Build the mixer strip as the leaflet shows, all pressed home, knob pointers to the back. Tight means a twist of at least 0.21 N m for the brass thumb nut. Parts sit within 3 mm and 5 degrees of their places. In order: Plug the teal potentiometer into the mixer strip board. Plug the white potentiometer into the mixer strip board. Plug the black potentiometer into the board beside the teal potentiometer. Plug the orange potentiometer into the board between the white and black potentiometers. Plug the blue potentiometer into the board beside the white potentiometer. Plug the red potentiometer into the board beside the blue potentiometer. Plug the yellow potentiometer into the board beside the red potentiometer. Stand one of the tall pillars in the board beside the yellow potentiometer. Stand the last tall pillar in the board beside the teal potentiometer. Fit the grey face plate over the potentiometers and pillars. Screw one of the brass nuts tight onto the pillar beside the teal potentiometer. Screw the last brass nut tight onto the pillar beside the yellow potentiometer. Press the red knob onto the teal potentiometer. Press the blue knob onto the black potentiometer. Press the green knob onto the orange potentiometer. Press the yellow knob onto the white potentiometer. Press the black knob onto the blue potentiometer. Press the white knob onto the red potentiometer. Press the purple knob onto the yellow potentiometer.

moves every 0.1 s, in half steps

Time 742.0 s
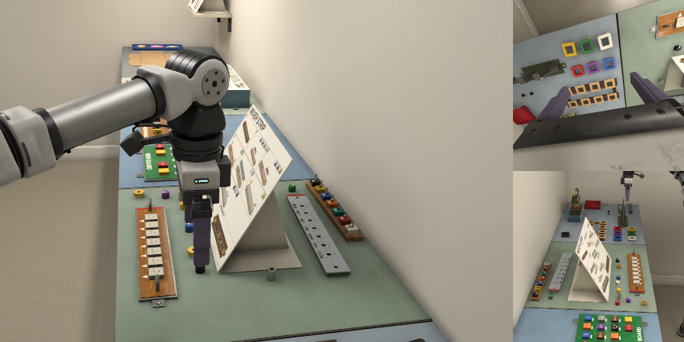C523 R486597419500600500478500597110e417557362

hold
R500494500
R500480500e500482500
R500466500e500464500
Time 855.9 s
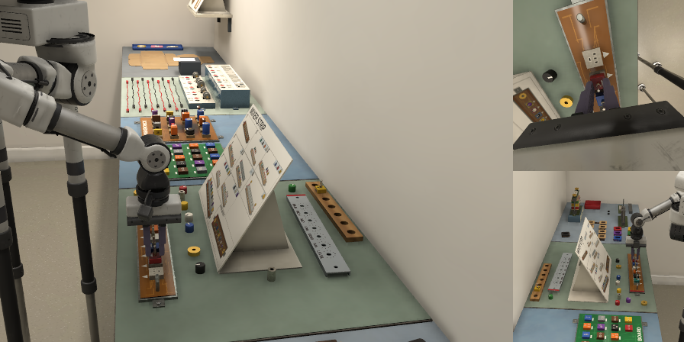C523 R454657504500600500403500478025e377557479

R500520500
R500518500
R499510498
R499504498
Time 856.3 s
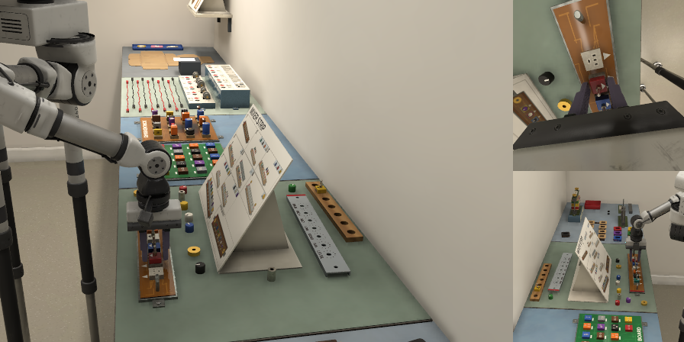C523 R454660504500600500403500477033e378559479

hold
hold
R500500500500500500467
hold
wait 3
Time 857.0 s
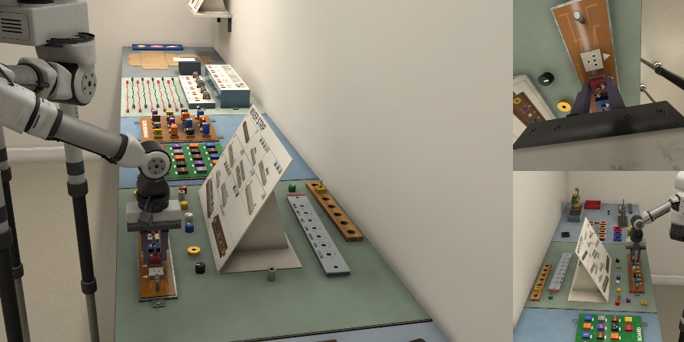C523 R454661504500600500403500477026e378559479

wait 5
R500498500
hold
hold
R500496500500500500510
R500496500500500500509
hold
hold
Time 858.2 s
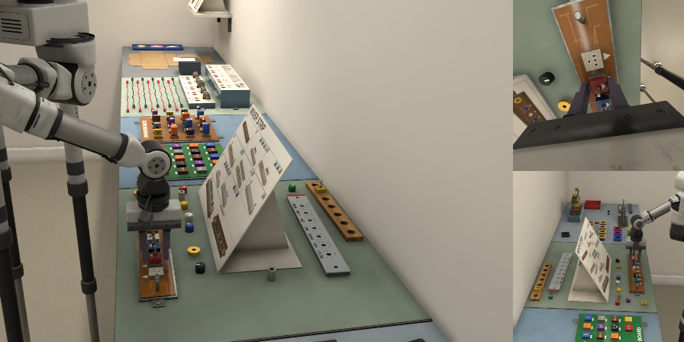C523 R454660504500600500403500477036e378559479

hold
hold
R500488500
R500464500
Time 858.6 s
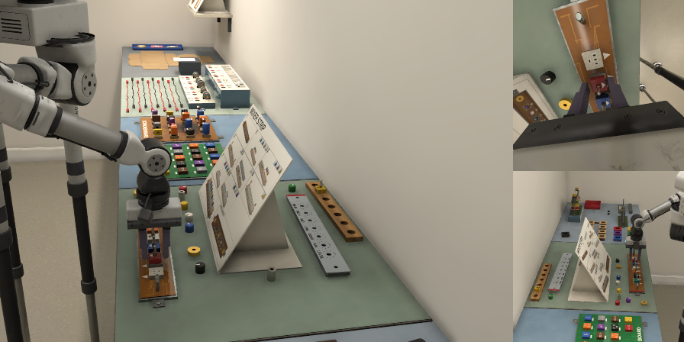C523 R454658504500600500403500478035e378558479

R503448496500500500505
R510446490
R529460470500498500500
R557478441500492500500
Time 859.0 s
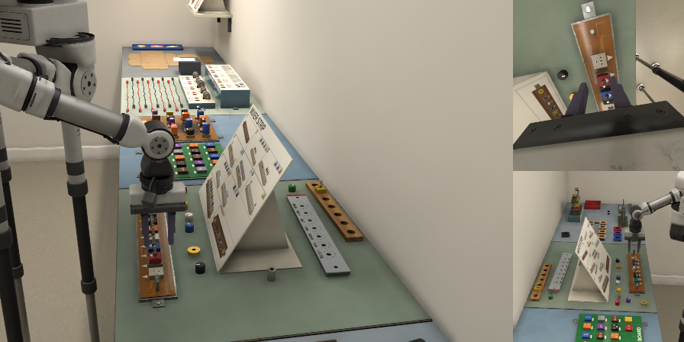C523 R458648499500600500403500476040e377553481

R578492421500484500500
R590498414499474503500
R599502423499464503500
R610502438498454501500
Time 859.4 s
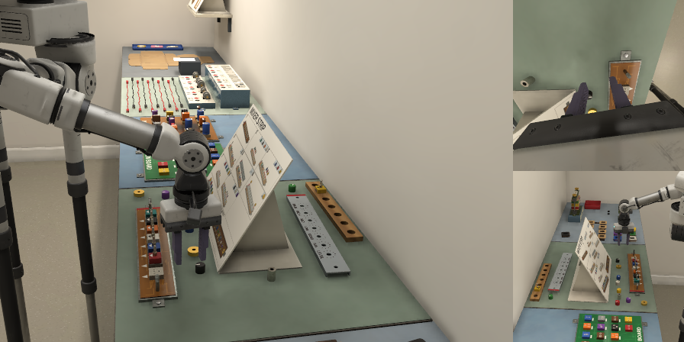C523 R479647483498600500410499456040e391558478

R618502458498446501500
R625500479496440502500
R628500501496436500500
R629502514496434500500
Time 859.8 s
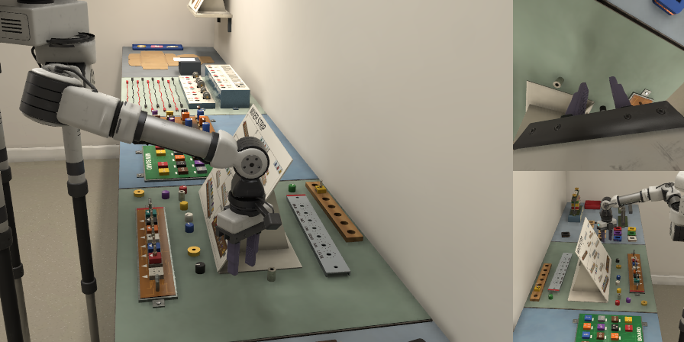C523 R505647479498600498439497421040e415565479

R628502521496434500500
R627502524496434500500
R628502526496434500500
R629500527496434500500
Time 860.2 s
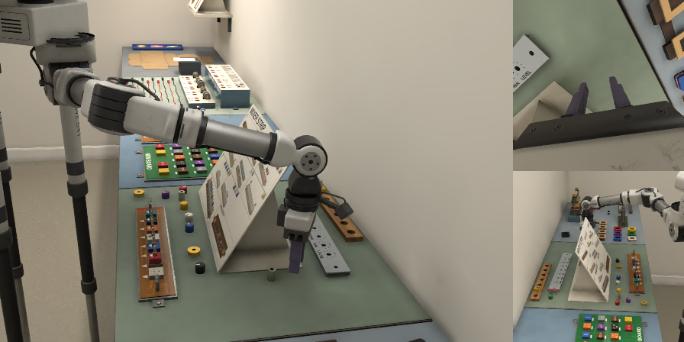C523 R532647485498600495483495402040e441571489

R623500542496434500500
R612502562496434497500
R588502586496434497500
R559500607495434498500
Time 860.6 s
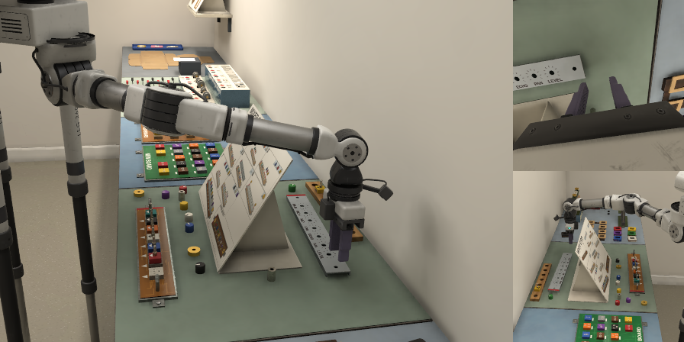C523 R554647500502600493531492405040e461577506

R531500620496434497500
R510500627498434496500
R497500627498434496500
R495500628498436496500
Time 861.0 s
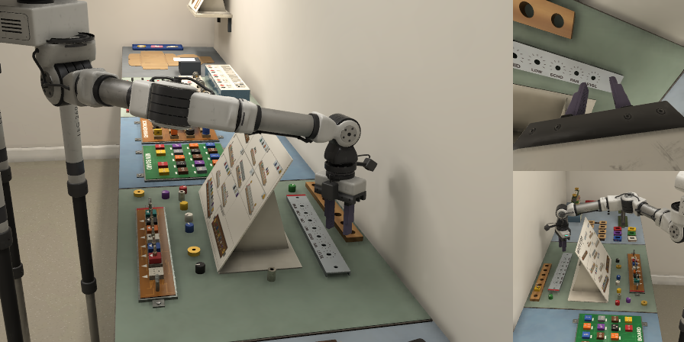C523 R555647527508599492572489432040e464574509

R495500628499436498500
R496500630499436498500
R494500631499436498500
R493500629501436497500
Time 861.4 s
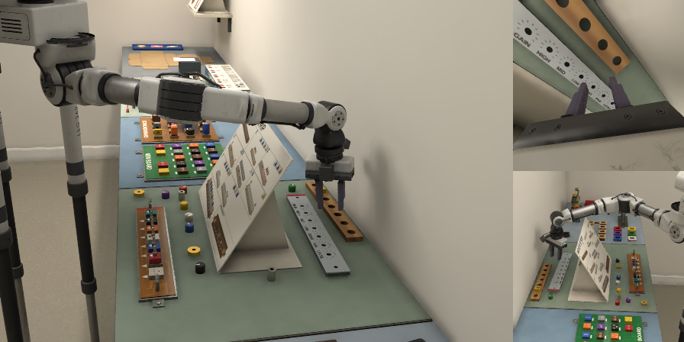C523 R554647555512599496595487473040e468573514

R495500628501440497500
R495500628501446497500
R493500629501454497500
R492500627501464497500
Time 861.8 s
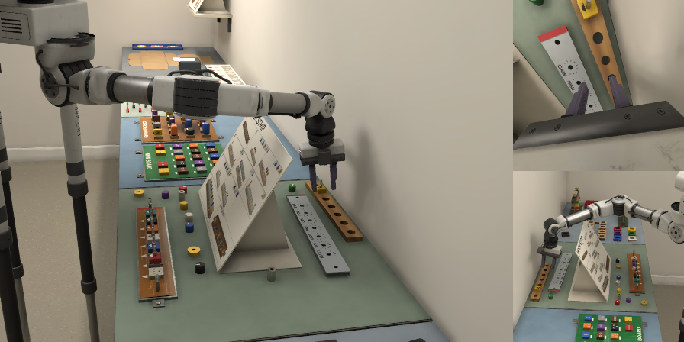C523 R553647583515599501598485511040e474574524

R494500617502474499500
R496504600500484500500
R496508575500492500500
R497514549
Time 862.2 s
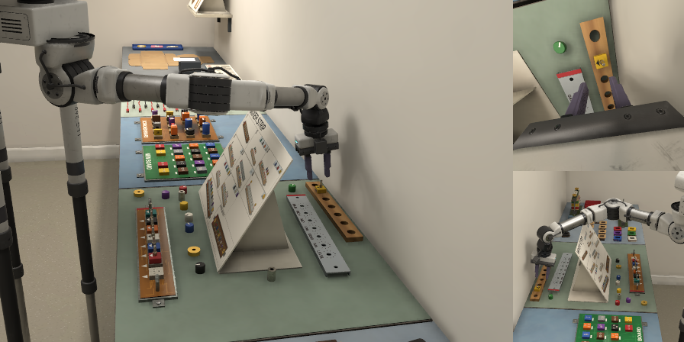C523 R552649603515599503596485522040e479575537

R500512525
R499508510
hold
R500500500
hold
